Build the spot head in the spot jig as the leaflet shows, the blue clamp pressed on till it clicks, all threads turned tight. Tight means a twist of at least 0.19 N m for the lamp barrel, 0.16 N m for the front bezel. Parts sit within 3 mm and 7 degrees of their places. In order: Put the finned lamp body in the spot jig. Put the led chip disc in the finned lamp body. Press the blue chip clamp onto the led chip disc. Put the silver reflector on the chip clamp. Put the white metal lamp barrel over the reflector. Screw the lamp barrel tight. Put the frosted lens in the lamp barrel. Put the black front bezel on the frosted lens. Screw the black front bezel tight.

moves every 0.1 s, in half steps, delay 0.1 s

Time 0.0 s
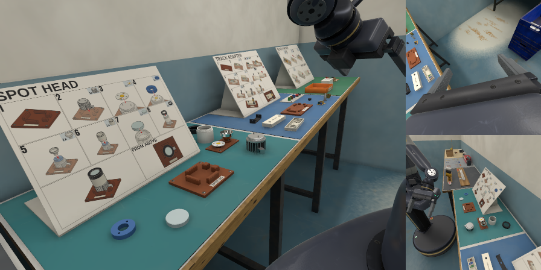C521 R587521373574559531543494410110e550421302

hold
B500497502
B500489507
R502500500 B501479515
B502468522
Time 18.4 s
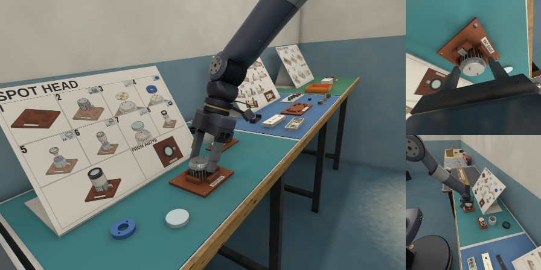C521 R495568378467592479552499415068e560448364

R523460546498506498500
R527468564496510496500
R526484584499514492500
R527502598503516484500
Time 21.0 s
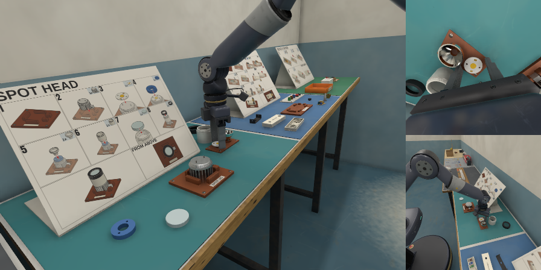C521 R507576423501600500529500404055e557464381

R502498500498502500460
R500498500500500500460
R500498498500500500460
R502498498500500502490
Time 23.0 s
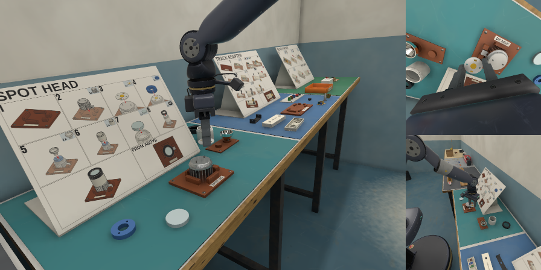C521 R496561388500600501501501400041e556449359

R488506447498510500500
R494504467500506500500
R497502484
hold
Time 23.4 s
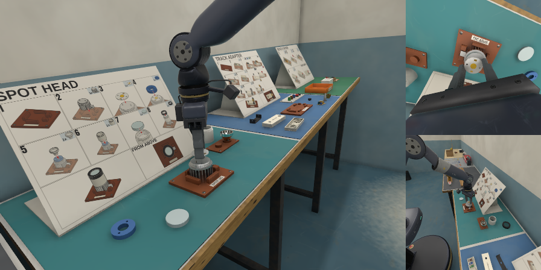C521 R494562378501600501495501400041e554449355

hold
hold
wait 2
R502500500
R504502500498502500500
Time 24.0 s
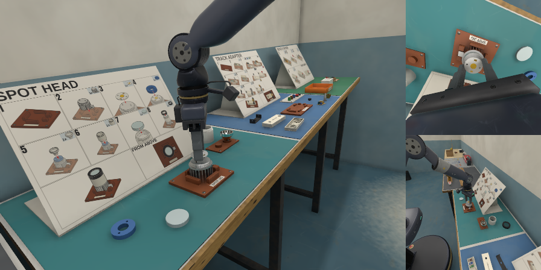C521 R493562377501600501494501400041e554449355

R504506502
R502508502498502500500
R502508500
R502508500
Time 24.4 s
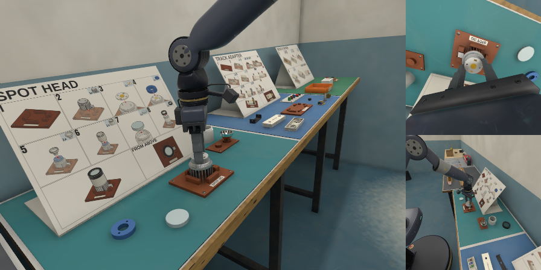C521 R494564378501600499493500400041e553451355

R504508500
R502506500
hold
R502498500
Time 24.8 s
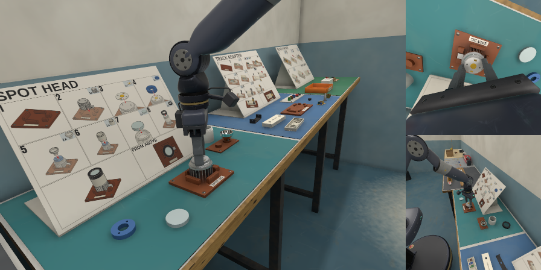C521 R494566378501600499493500400041e552451356

hold
hold
hold
R502498500500500500521
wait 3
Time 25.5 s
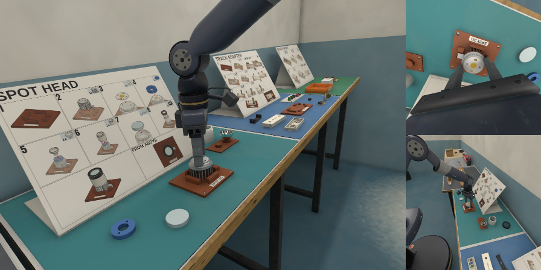C521 R494566378501600499493500400057e552451356

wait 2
R502498500500500502500
R498492496500500504500
R493484489499500508500
R480478474499498516500
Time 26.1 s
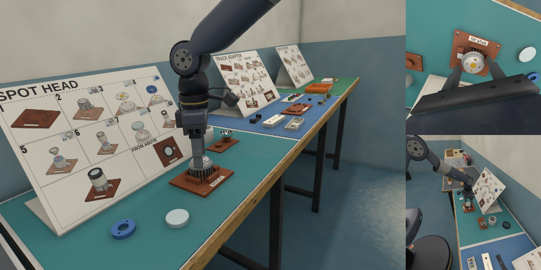C521 R493565377500600499493499400062e553451355

R465476459498494524500
R450484440497492534500
R438492425499490542500
R432502419499490540500
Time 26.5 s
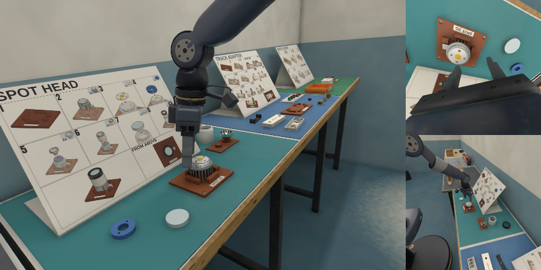C521 R484561367479598497498497400062e555446349

R430508416499490534500
R432518417500490524500
R438524419501490516500
R447524428501492508500
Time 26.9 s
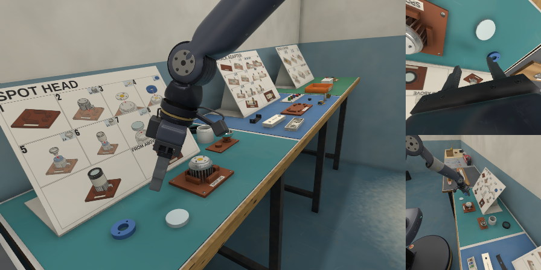C521 R469565349459591495506498400062e549451341

R456524440504494502500
R469520456502494502500
R482512473
R493504487
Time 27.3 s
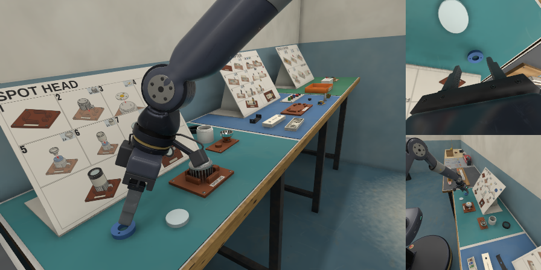C521 R460569338457590495510500401062e545456336

hold
R502498500502500500500
hold
hold
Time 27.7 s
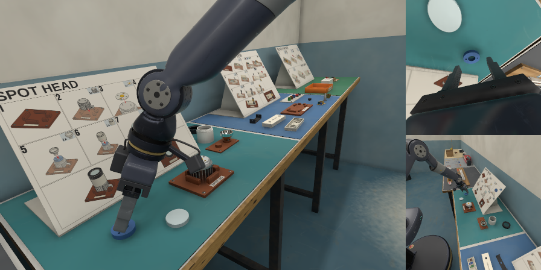C521 R459570336457590496511500401062e544457335

R500506502500500500495
R496516502
R490526501
R488532501
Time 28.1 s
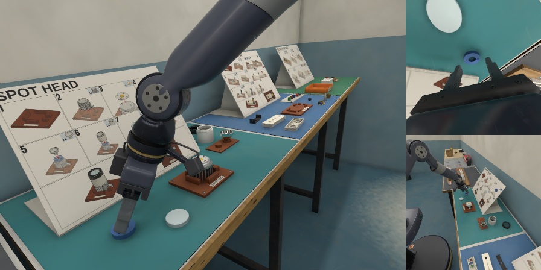C521 R458573336457590496511500401057e542460335

R490524501498498500500
R496514502
R500504500500500500500
hold
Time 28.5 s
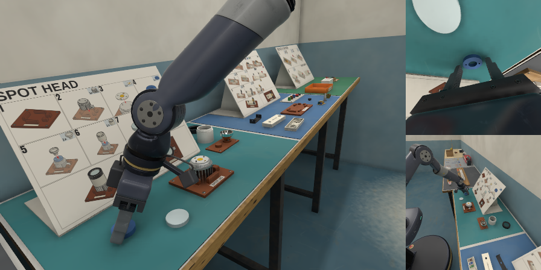C521 R456577336457590494512499401057e540463336

hold
hold
hold
R502498500500500500460
R502498500500500500460
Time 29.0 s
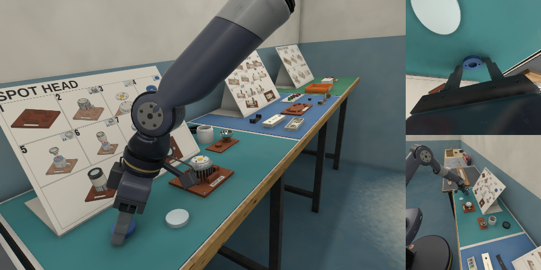C521 R456578336457590495511500401052e540464336

R502498500500500500460
R502498500500500500460
R502498500500500500490
R502498500500500500490
R502496502500500500490
R504488502500502500500
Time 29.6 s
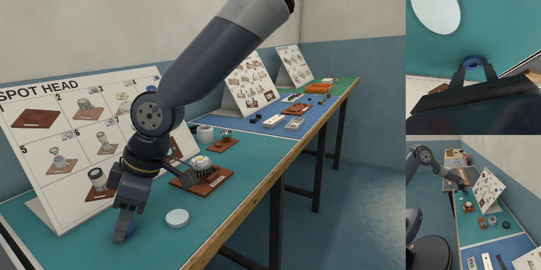C521 R456578336458590495511500401042e540464336

R506476504500504502500
R513462513500508502500
R524450526500514500500
R535442541500518500500
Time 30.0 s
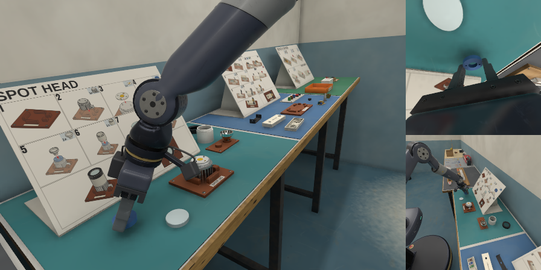C521 R458572338457590497507500400042e542460336

R546444554500520500500
R557454563500520500500
R563466569500522500500
R565478573500522500500
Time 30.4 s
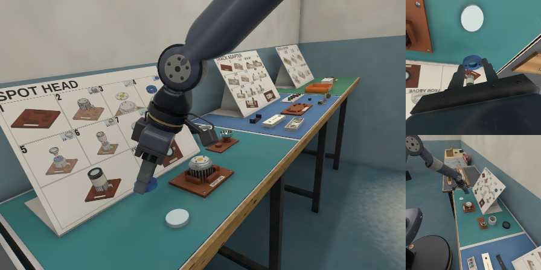C521 R470560352456590504489500401042e553447341

R567486573500522500500
R568494575500522500500
R566498575502522500500
R559504567502520500500
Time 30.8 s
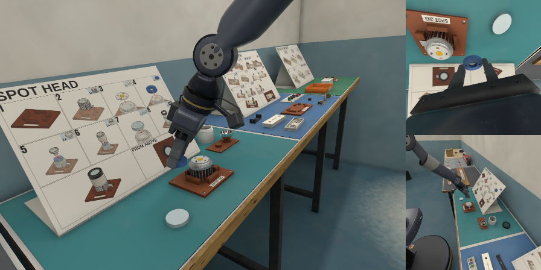C521 R482559367457590510475499403042e559442346

R550508556500516500500
R539506541500512498500
R524504526500508498500
R513502511
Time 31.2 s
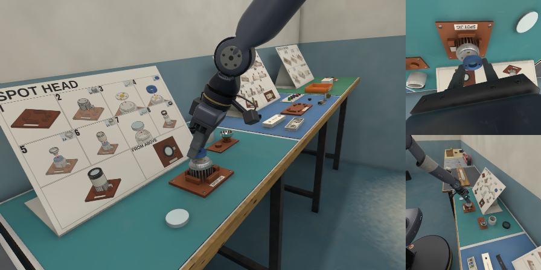C521 R492560377459590515465500406042e563440351

hold
R502498500
hold
hold
R502502500
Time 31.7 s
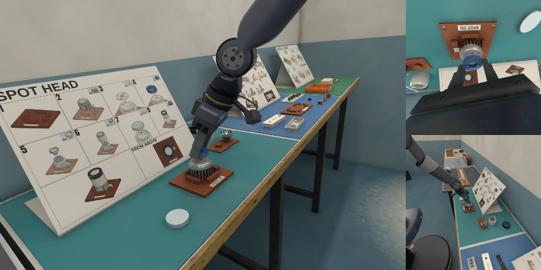C521 R492561378460590516464500407042e563440351

R500506502
R500510502
R502512500
R502512500
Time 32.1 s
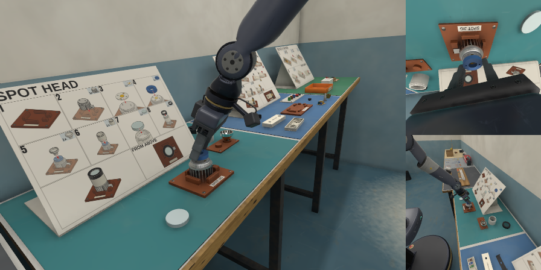C521 R492563378460590516464500407042e562441352

R502512500
R502512500
R502516500
R502520500498500498500
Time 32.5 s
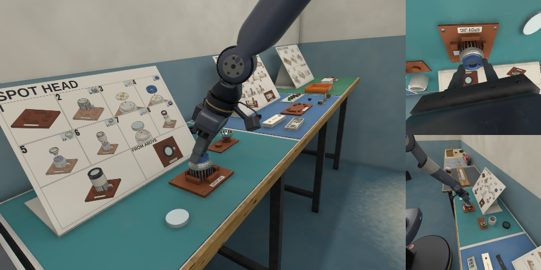C521 R492564378459590516464500407042e561442352

R502520500
R502516500
R502510500
R502504500
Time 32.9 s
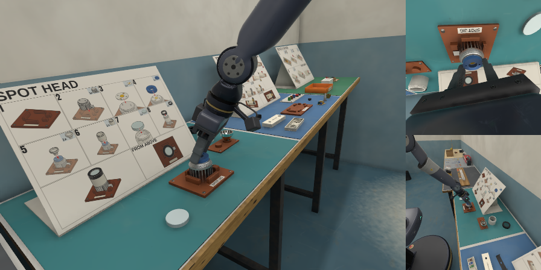C521 R492564378459590516464500407042e561442352

R502500500
hold
hold
R502500500500500500520
hold
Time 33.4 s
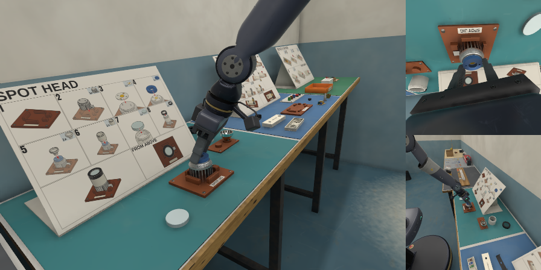C521 R492564378460590515464500407042e561442352

hold
hold
hold
hold
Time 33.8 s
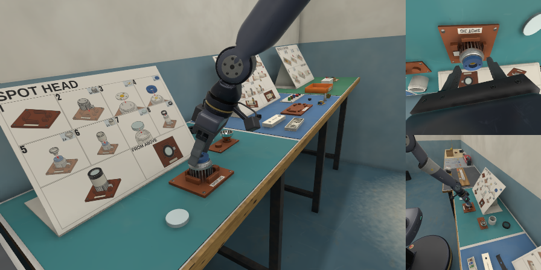C521 R492564378460590515464500407062e561442352

R504494500
R508486503500502500500
R515480511500504500500
R524474526500508500500
R533474545500512500500
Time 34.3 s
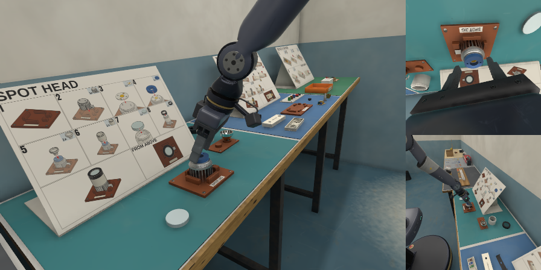C521 R494562379460590516463500407062e563440352

R539476563498516498500
R542484579498518498500
R541492589500518500500
R541502591500518500500
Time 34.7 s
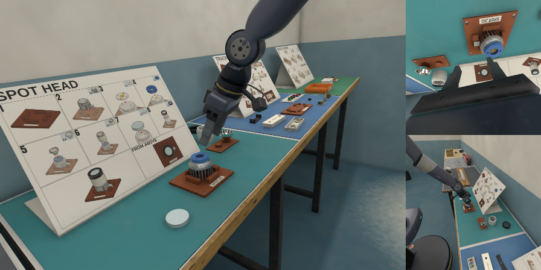C521 R501557392463591519453499412062e569437357

R539506593500520500500
R537510593502520500500
R537512593502520500500
R538516585500518500500
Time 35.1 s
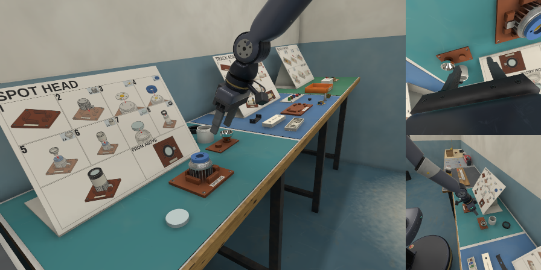C521 R509559412466591524440499420062e571439366

R532516575500516500500
R526514556502512500500
R519508538502508500500
R510504521502506500500
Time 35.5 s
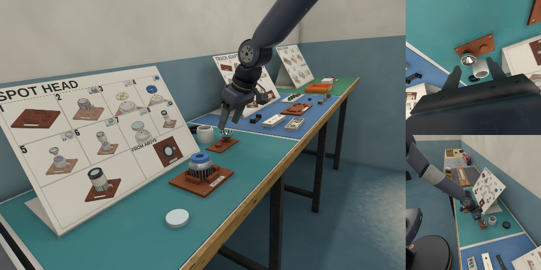C521 R516562428469591528432499427062e573444375

hold
R502500500
hold
hold
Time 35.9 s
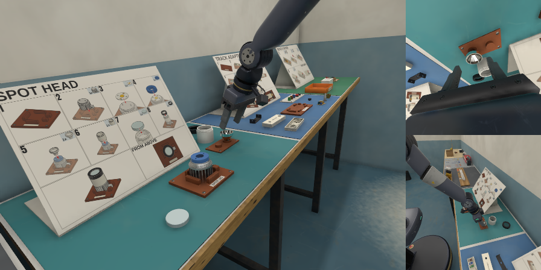C521 R517563431470591530430500429062e573444376

R498504500498500500495
R496512502
R494522506
R489528507500500498500
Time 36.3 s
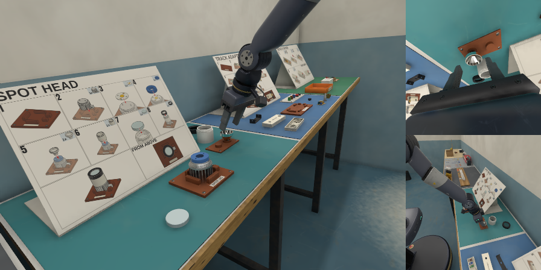C521 R516566432470591529430499429057e571447378

R489528507
R491526507
R498518506
R500508502
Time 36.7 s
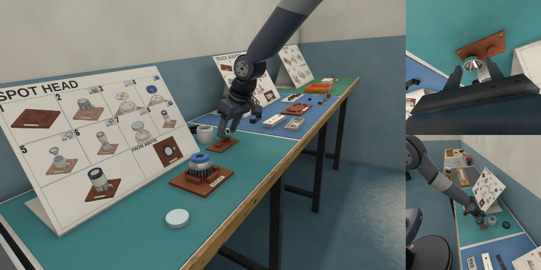C521 R514572433471591529430500429057e568451380

R500502500
hold
hold
hold
R502498500500500500460
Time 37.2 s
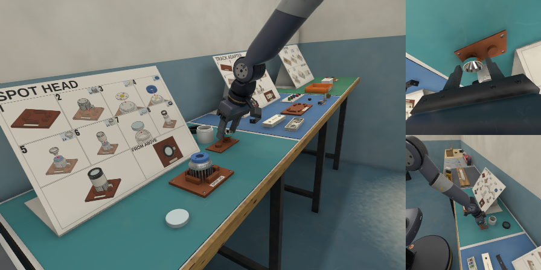C521 R513572433471591529430500429057e567452380

R502498500500500500460
R502498500500500500460
R502498498500500502460
R502498498500500502490
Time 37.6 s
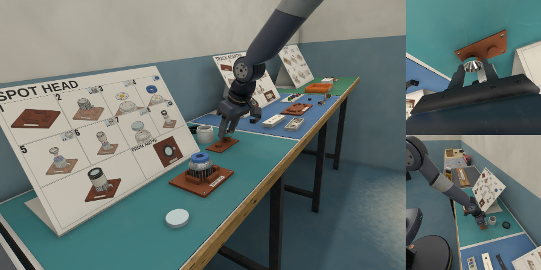C521 R513572434471591529430500429043e568452380

R502498498500500500490
R502498500500500500490
hold
R502494498500498500500
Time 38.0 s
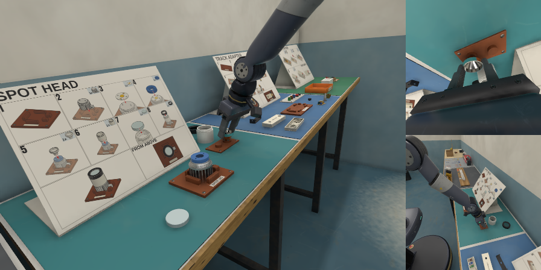C521 R514572434470591529430500429043e568452380

R500484496
R497468490500496500500
R494454479500492500500
R487444461500488500500
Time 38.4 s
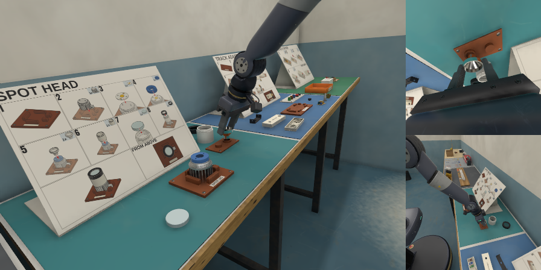C521 R513566431470591528432500426043e570448377

R481440440500486500500
R472446424500482500500
R467458411500480500500
R465474403500480500500
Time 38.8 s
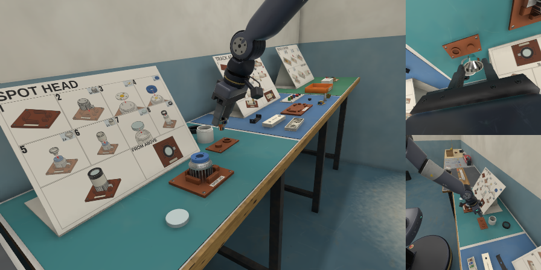C521 R507555416466591524442500418043e572440367

R464484399500480500500
R462492397500480502500
R462498399500480502500
R465504405500480500500
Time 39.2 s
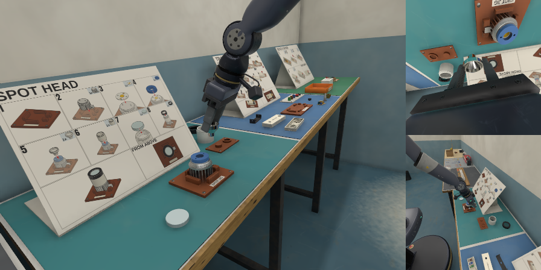C521 R500553397463591520453501412043e571437359

R470508415498482500500
R479508434498486500500
R485506455500492502500
R492504475500496502500
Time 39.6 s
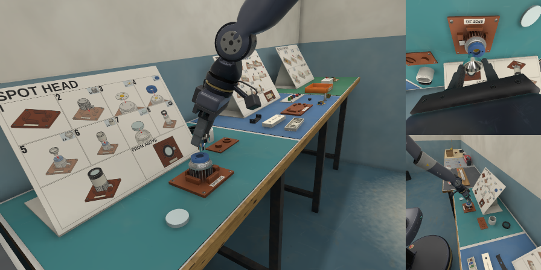C521 R493555380461591515464500407043e567437352

hold
hold
hold
R502498500
hold
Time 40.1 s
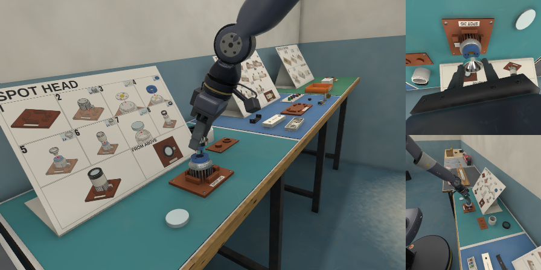C521 R493555378461591515465500406043e566437351

R502500500
R502504500500500498500
R502506500
R500508500
R500508500
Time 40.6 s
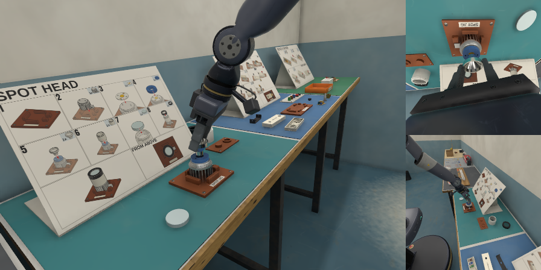C521 R492556378462591515465501406043e566438351

R502508500
R504508500
R504508500
R502508500
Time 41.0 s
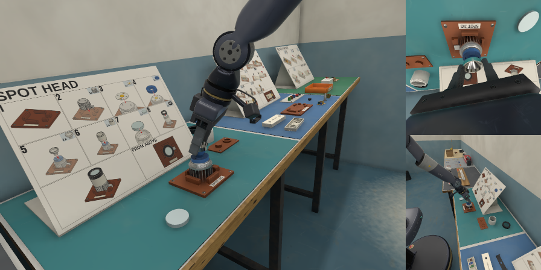C521 R492559378462591515465501406043e564439351

R502506500
hold
hold
hold
R502498500500500500533
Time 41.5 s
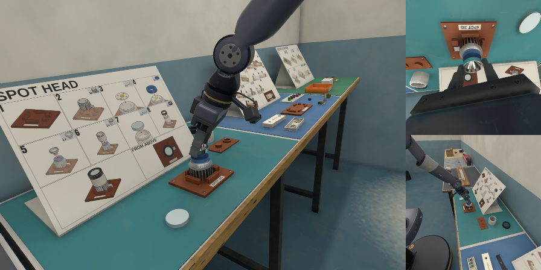C521 R492560378462591515465501406043e563440351

hold
hold
hold
hold
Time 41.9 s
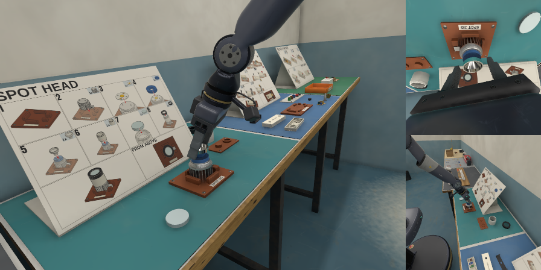C521 R492560378462591515465501406068e563440351

hold
R504494500
R506486500
R511478511500502500500
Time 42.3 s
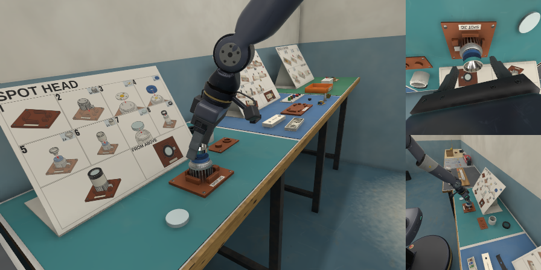C521 R493559378462591515465501406076e564439351

R518470525500504500500
R520468548500508500500
R521472570500512500500
R517484590500514502500
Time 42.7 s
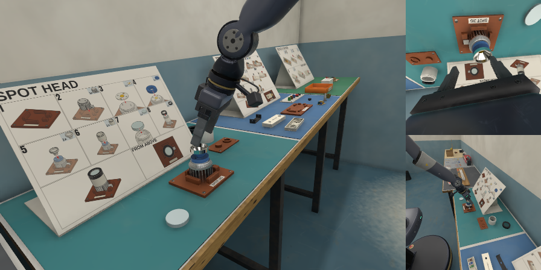C521 R496553386462591517461501408076e568436353

R516496604500514502500
R514506607500514500500
R512510607502516500500
R510514607502516502500
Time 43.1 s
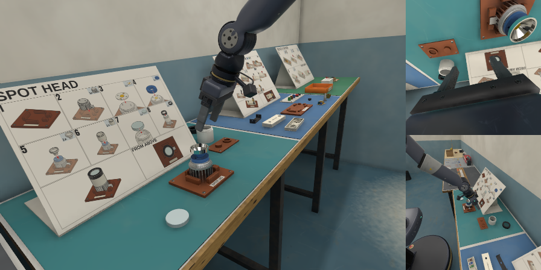C521 R499553408464591520451500413076e570439362

R510520607502516502500
R510522599502514502500
R510522585502512502500
R509518567502510502500
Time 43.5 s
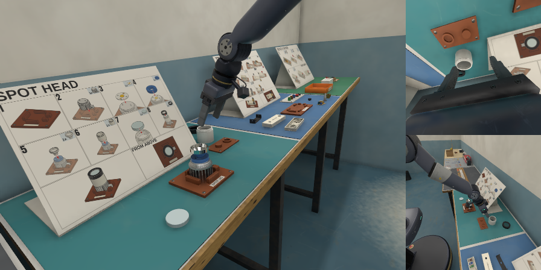C521 R500558432465590525441500419076e568448376

R507512545502508502500
R504506524
hold
hold
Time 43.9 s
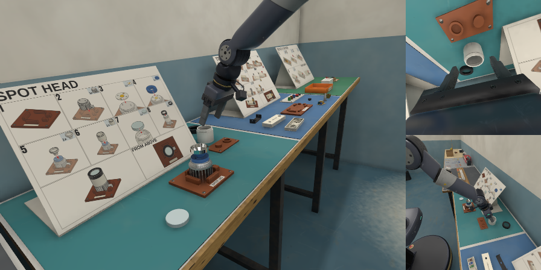C521 R501560439465590527438500421076e567451379

hold
hold
R498506500500500500495
R494516504
R489532507
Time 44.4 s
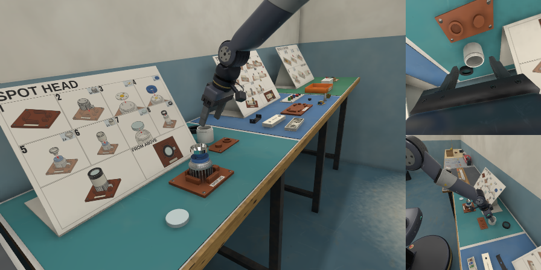C521 R501562439466590527438500421071e567452380

R485542509
R483544511
R487538511500500500500
R491524507
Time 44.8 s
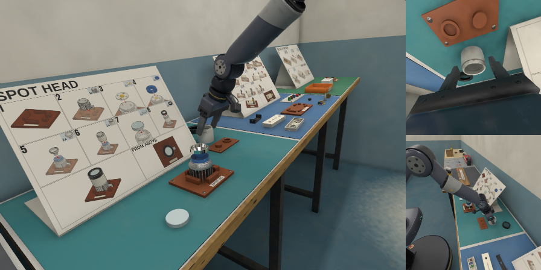C521 R497572441466590527438500421071e562461384

R496512504500500500500
hold
R502500500
hold
